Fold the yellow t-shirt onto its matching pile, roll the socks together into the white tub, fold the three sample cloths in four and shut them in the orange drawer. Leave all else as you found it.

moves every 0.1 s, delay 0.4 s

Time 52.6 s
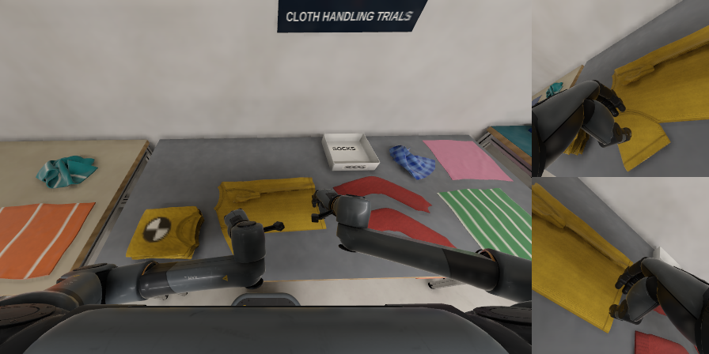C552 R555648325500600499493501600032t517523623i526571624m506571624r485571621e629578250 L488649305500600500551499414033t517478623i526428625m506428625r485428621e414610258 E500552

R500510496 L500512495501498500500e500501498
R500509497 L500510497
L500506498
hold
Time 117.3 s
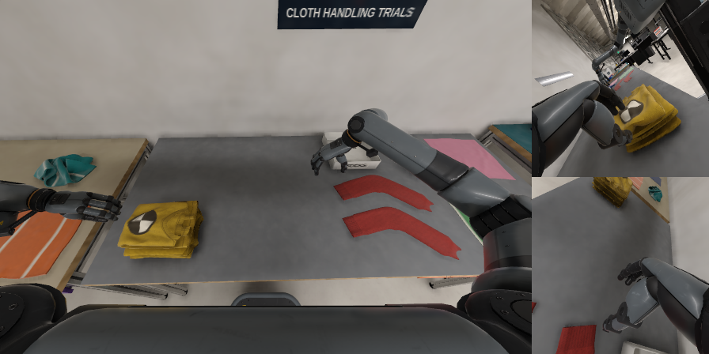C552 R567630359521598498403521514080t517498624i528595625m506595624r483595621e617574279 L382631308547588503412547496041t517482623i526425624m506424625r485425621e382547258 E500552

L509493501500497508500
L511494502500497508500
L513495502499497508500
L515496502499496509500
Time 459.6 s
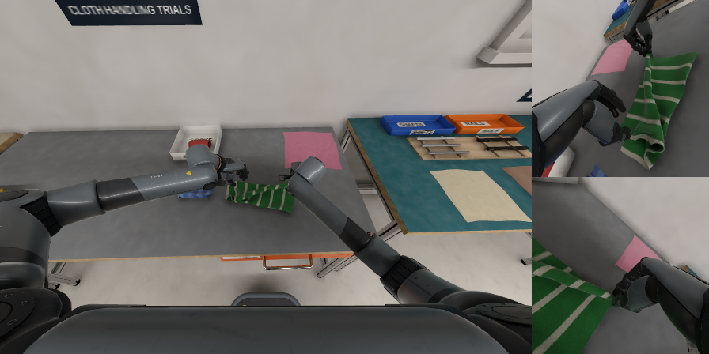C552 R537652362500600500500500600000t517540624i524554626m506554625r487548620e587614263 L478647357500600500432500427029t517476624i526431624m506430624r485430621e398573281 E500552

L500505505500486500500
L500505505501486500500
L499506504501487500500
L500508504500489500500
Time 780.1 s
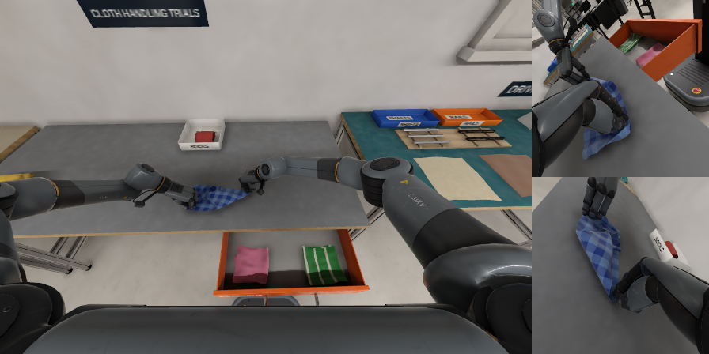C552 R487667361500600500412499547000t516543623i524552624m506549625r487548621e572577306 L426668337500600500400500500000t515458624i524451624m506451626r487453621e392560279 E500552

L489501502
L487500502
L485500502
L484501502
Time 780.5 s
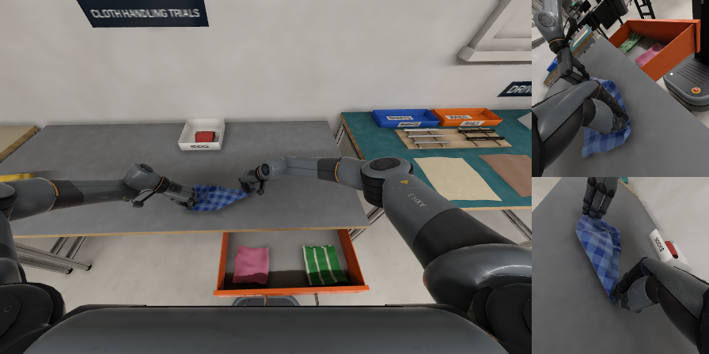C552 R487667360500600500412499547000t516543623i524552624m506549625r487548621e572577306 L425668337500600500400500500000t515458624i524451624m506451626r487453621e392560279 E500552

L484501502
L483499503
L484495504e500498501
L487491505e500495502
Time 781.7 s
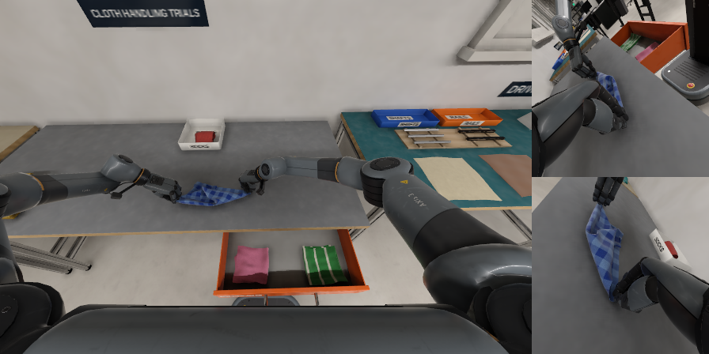C552 R487667360500600500412499547000t516543623i524552624m506549625r487548621e572577306 L410661341500600500400500500000t515458624i524451624m506451626r487453621e392558279 E500552

L504490507500500499500
L504492506
L502495504
L501499502
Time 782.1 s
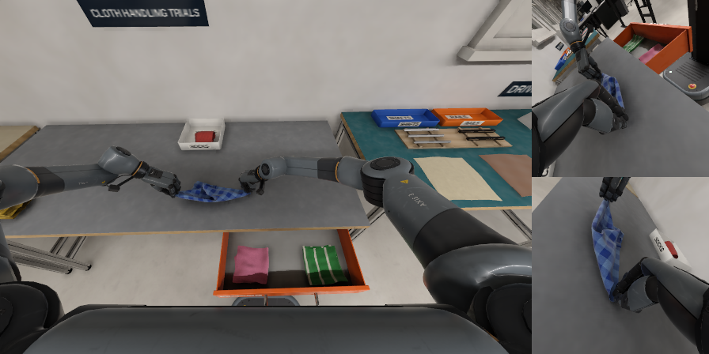C552 R487667360500600500412499547000t516543623i524552624m506549625r487548621e572577306 L410655345500600500400500500000t515458624i524451624m506451626r487453621e392555280 E500552

hold
hold
Lt502499500i500498500m500498499r500496500
Lt501500499
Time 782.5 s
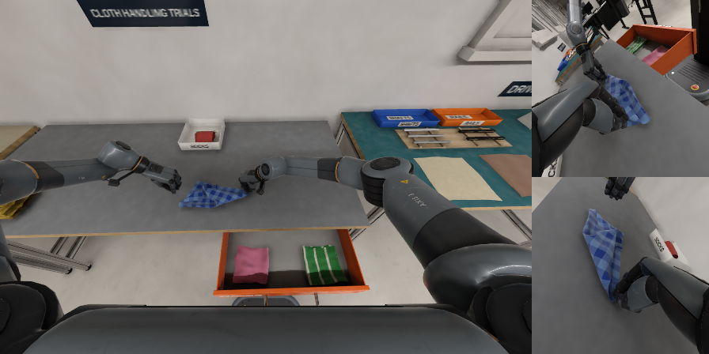C552 R487667360500600500412499547000t516543623i524552624m506549625r487548621e572577306 L412651347500600500400500500000t515458624i524451624m506451626r487453621e392554281 E500552

Li500498500
Lt501498499i500501500
Lt501495498i500502499m500502499
L500500501t501495499i500503499
Re497494503
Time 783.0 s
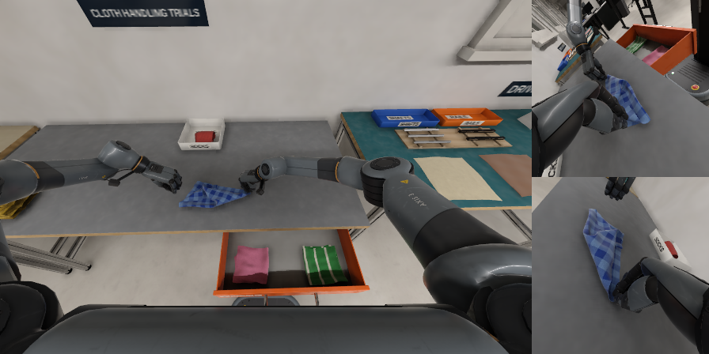C552 R487667360500600500412499547000t516543623i524552624m506549625r487548621e572577306 L412652347500600500400500500000t516459624i524448625m506449625r487450621e392554281 E500552

Re494487506
Re492485507 Lt501497499i500502499
Re492486506
Re493488505
Re493489504
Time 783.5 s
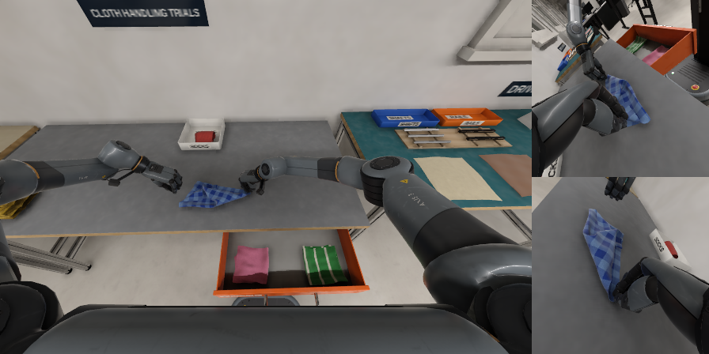C552 R487667360499600500412499547000t516543623i524552624m506549625r487548621e572576306 L412652347500600500400500500000t516458623i524448625m506448625r487449621e392554281 E500552

Re493490504 Lt501496499
R501503500e494492503
Re496493502
Re495494502
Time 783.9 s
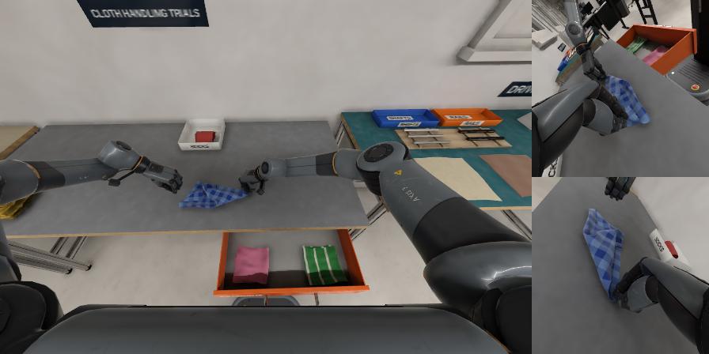C552 R488667360500600500412499547000t516543623i524552624m506549625r487548621e569570309 L412652347500600500400500500000t516458623i524448625m506449625r487449621e393554281 E500552

Re497494501
Re497495501 Lt501497499
hold
Re497497501
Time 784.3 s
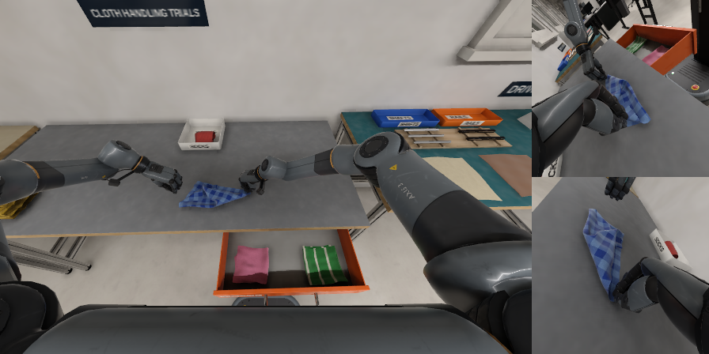C552 R488667360500600500412500547000t516544623i524552624m506549625r487548621e567565310 L412652347500600500400500500000t516458623i524448625m506448625r487449621e393554281 E500552

hold
hold
hold
hold
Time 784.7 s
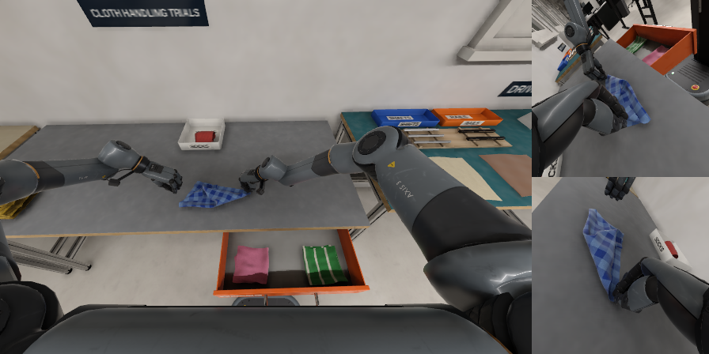C552 R488667360500600500412500547000t516544623i524552624m506549625r487548621e565563311 L412652347500600500400500500000t516458623i524448625m506448625r487449621e393554281 E500552

hold
R501495502499501500500e498491502
R501486505499502499500
R500483506500503499500e499481502
R498485505500504500500e506493501
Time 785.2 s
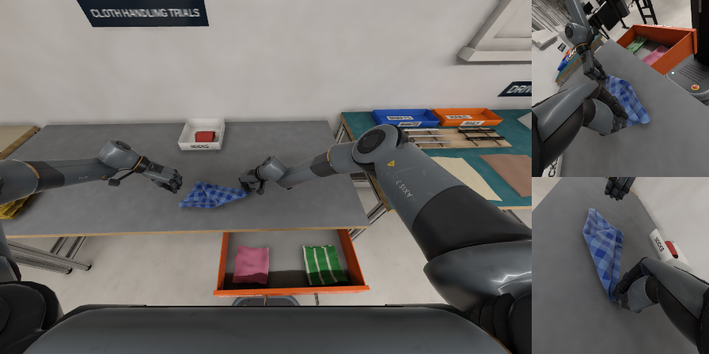C552 R488667360500600500412500547000t516544623i524552624m506549625r487548621e565562311 L412652347500600500400500500000t516458623i524448625m506448625r487449621e392554281 E500552

R496490505500506500500
R493495505500509499500t502513495i499493497m500497498r500504500
R487496507500511499500
R483497507500513500500
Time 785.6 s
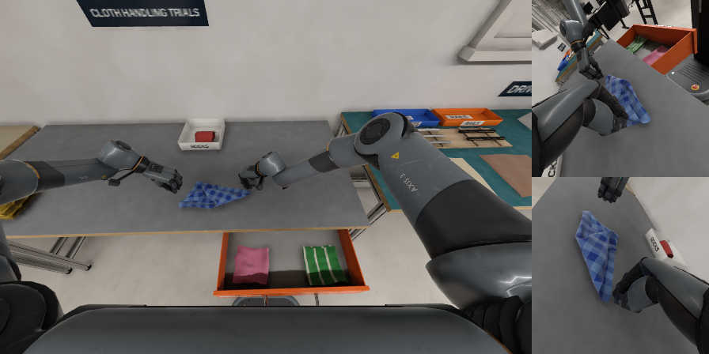C552 R488662362500600500414500550000t516544623i524552624m506550625r487548621e564556312 L412652347500600500400500500000t516458623i524448625m506448625r487449621e393554280 E500552

R481498505501514500500t502506498i500496499m500498499
R482499503501514500500t501501500i500499500m500500499
R481500501500514500500i500499500
R481502501500514500500t500501499i500499499
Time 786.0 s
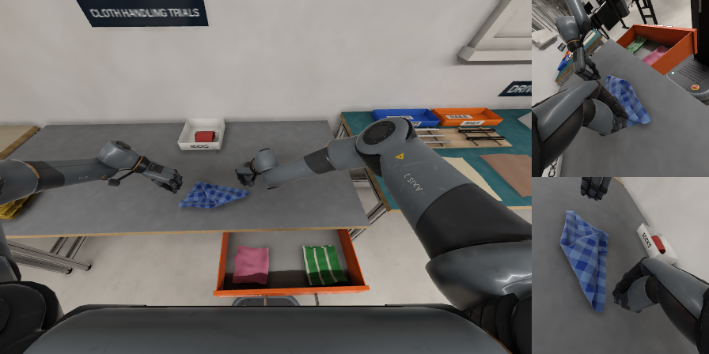C552 R483659365500600499421501562000t516544623i524552624m506550625r487551621e565558311 L412652347500600500400500500000t516458623i524448625m506448625r487449621e392554280 E500552

R479504500500515500500
R479505499500515499500m500499500
R482506498500513499500 Li500502500
R486507498500510500500e479508495
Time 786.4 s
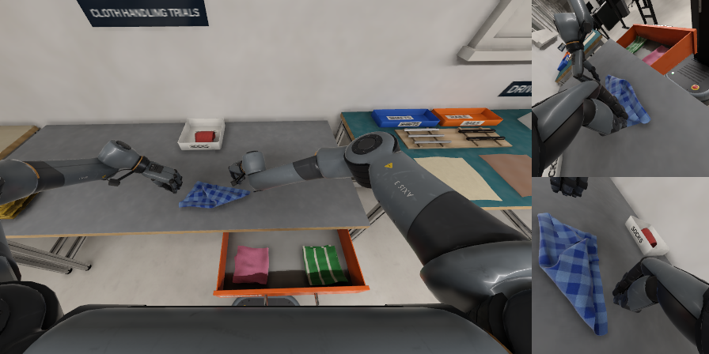C552 R475659366500600499436501577000t516543623i524554625m506551624r487551621e561566310 L412652347500600500400500500000t516458623i524448625m506448625r487449621e392554280 E500552

R491506497500506500500
R495505496500503500500 Lt501498499i500501499
R499506490
R501505486 Li500501499
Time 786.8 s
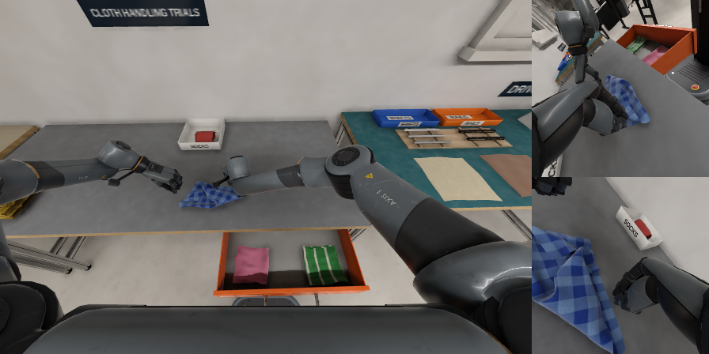C552 R467661366501600498454502589000t516543623i524553624m506551625r487551621e552572308 L412652347500600500400500500000t516458623i524447625m506448625r487449621e393554280 E500552

R502503490 Lt501497499
R501501496 Li500502500
hold
hold
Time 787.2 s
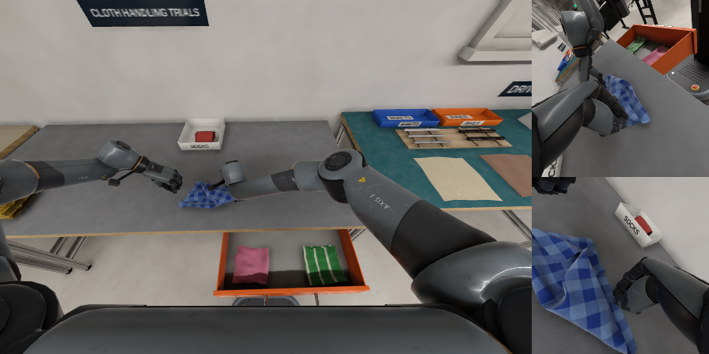C552 R465664363500600498457502590000t516543623i524553624m506551625r487551621e549574306 L412652347500600500400500500000t516458623i524447625m506449625r487449621e393554280 E500552

Li500502499
R500502500 Lt501496499
R500503500
R500503499
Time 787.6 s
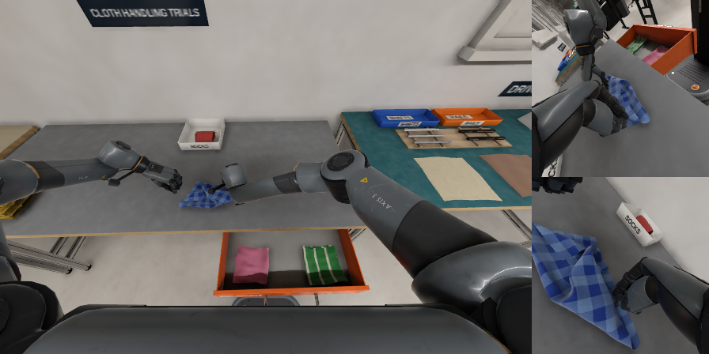C552 R466664361500600498457502590000t516543623i524553624m506551625r487551621e550574306 L412652347500600500400500500000t516458623i524448625m506449625r487449621e393554280 E500552

R500503499t501507498i500496499m500496499r500496500
R500503500t502513495i499492497m500495498
R500502500t502515495i499491497m500494498
Rt502514495
R500501500
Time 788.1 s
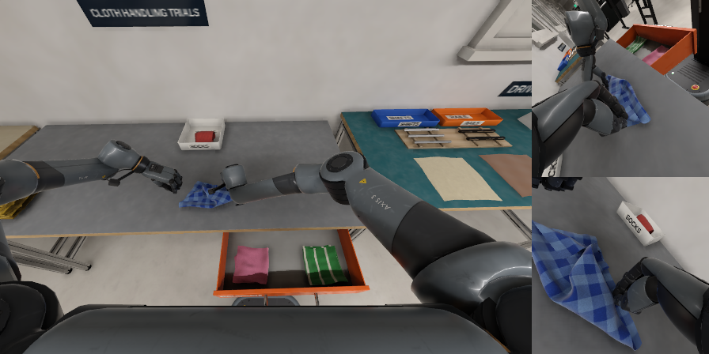C552 R466665361500600498457502590000t516543623i524553624m506551625r487551621e550575306 L412652347500600500400500500000t516458623i524448625m506449625r487449621e392554280 E500552

R500502500m500495497
hold
R501502499
hold
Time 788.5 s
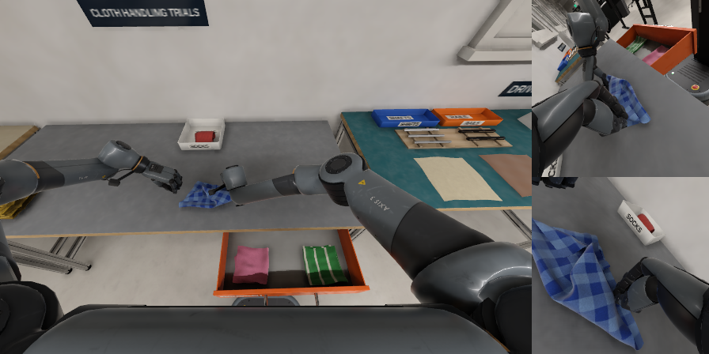C552 R465666361500600498457502590000t516544622i524553625m506550625r487548621e549576306 L412652347500600500400500500000t516458623i524448625m506449625r487449621e393554280 E500552

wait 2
Rt502507498i500497499m500500499r500505502
R501502498t500482504i502519504m500523505r498525505 Lt500497499
R502502497t499456502i504542502m500546503r496546503
R502503496t499451500i505549499m500549501r496546499
R502505497t501460496i504542493m500541497 Lt501497499
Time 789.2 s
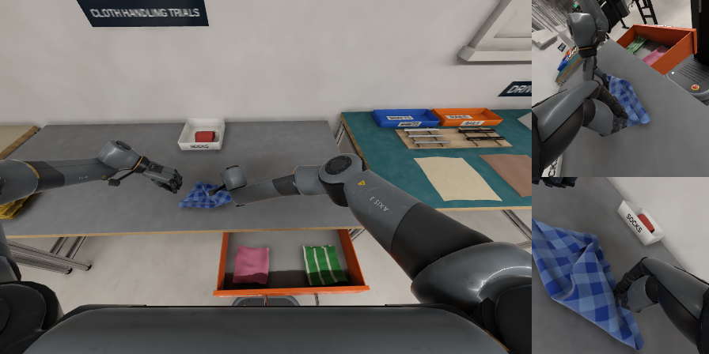C552 R465667361500600498457502590000t516544623i524553625m506550625r487548621e549576306 L412652347500600500400500500000t516458623i524448625m506449625r487449621e392554281 E500552

R502506498i502519495m500531494r499514497
R503505498t501488497i501505498m500523493r499509497
R503503497t501492497m500517494
R502501497i500498501
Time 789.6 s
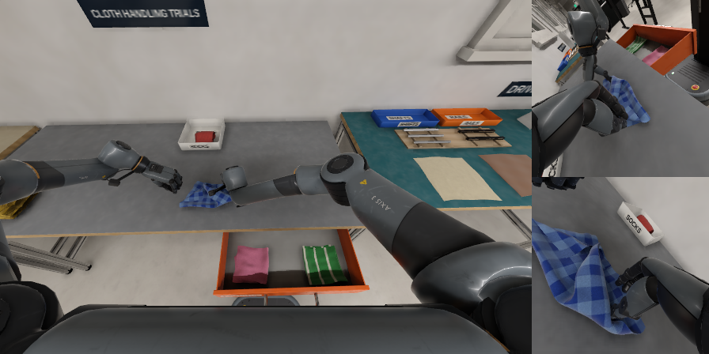C552 R466666360500600499457501590062t515509626i527590628m506584628r484590625e550576307 L412651347500600500400500500000t516458623i524448625m506449625r487449621e392554281 E500552

R502500496m500495502r500501500
R502500497t500499500m500488505
R501501497m500488504
R501501497t499500500m500493502
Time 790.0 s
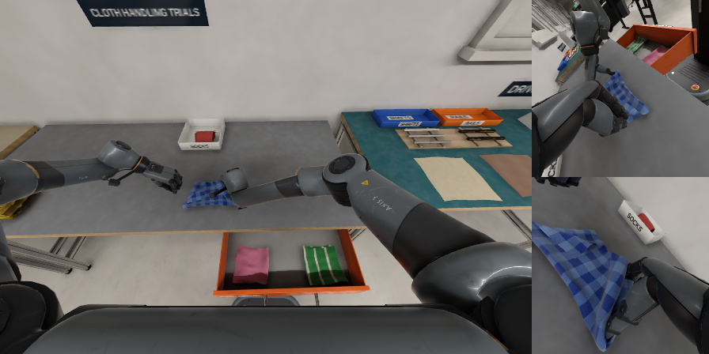C552 R467667359500600498457502590096t517487622i529608623m506618620r482606621e552576306 L412652347500600500400500500000t516458623i524448625m506449625r487449621e393554280 E500552

R502502496t499501500i500499500
R502503497m500495502
R502503497t500501501
R502503496m500494502
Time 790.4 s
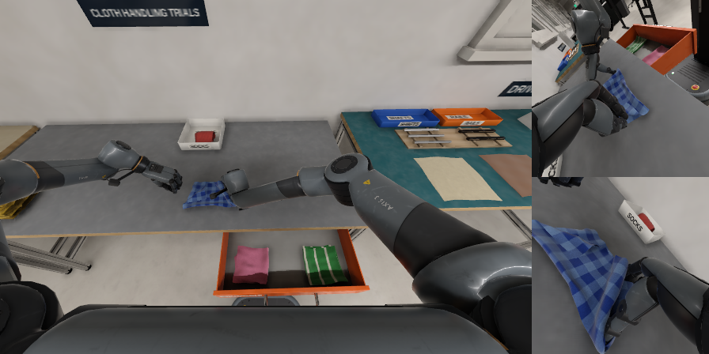C552 R467667358500600498457502590096t517485621i529606623m506611623r482607621e553576306 L412652347500600500400500500000t516458623i524448625m506449625r487449621e392554280 E500552

R503503496i500501500m500493502
R502503496m500492502
R502503496m500491502
R502503496m500491502
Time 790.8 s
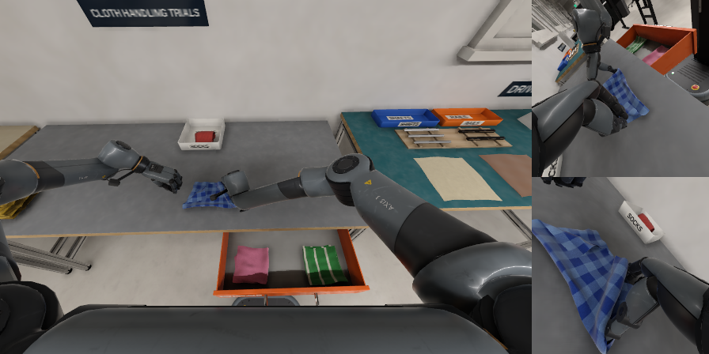C552 R467667357500600499457501590096t517486621i529605623m506611624r482607621e554576306 L412652347500600500400500500000t516458623i524448625m506449625r487449621e392554281 E500552

R503503496m500491502
R503503495
Rm500492502
R502504496
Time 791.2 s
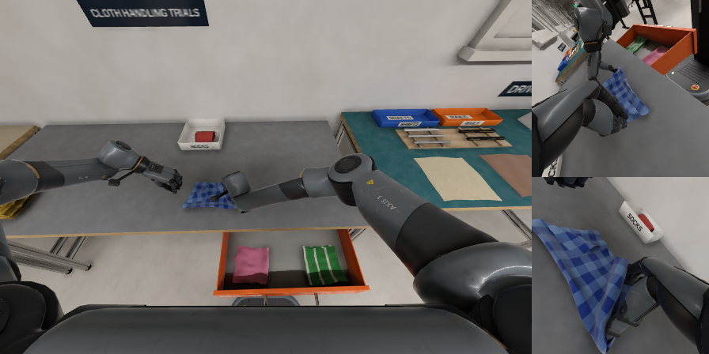C552 R468667355500600499457501590096t517487622i529606623m506609624r482607621e555576306 L412652347500600500400500500000t516458623i524448625m506449625r487449621e392554281 E500552

R502504495
R503503495
R503503495
R502504496m500494501
